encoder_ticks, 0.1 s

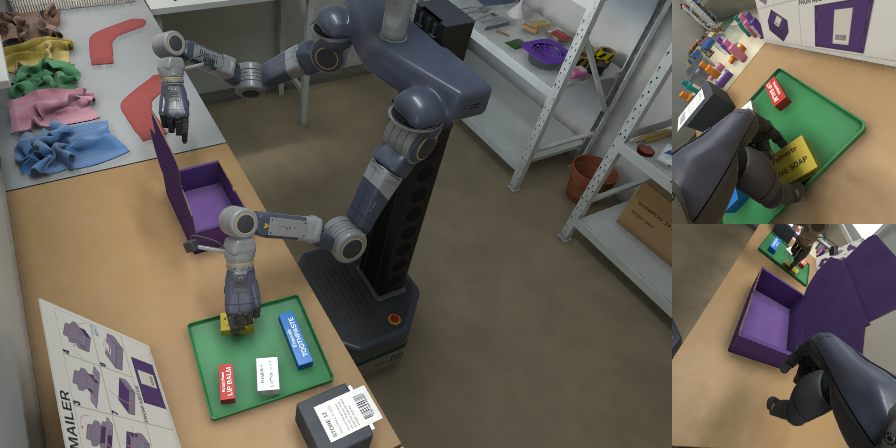R joints 41 59 -39 78 76 -105 -55, 516 -231 133, 0 0 -100, 24 97 0, 22, tips 15 21 125, 15 72 125, 6 43 74, -10 40 66, -21 39 59. L joints 14 41 -17 76 -24 -101 64, 571 344 30, 0 0 -100, -31 -95 0, 34, tips 15 -9 124, 15 -74 126, 6 -44 74, -10 -40 66, -21 -39 60. Torso joints 532. Base. Camera 771 1018 1087, -37 -59 -72, -89 45 10
2518,2722,1601,2937,2916,854,1427,22,15,21,125,15,72,125,6,43,74,-10,40,66,-21,39,59,2211,2516,1859,2908,1770,894,2771,34,15,-9,124,15,-74,126,6,-44,74,-10,-40,66,-21,-39,60,532,0,0,2048

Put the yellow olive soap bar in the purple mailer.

2518,2722,1601,2937,2916,854,1427,21,16,21,125,15,72,125,6,44,75,-10,40,66,-21,39,59,2211,2516,1859,2908,1770,894,2771,18,15,-16,124,15,-70,125,6,-44,73,-10,-40,66,-21,-39,59,532,0,0,2048
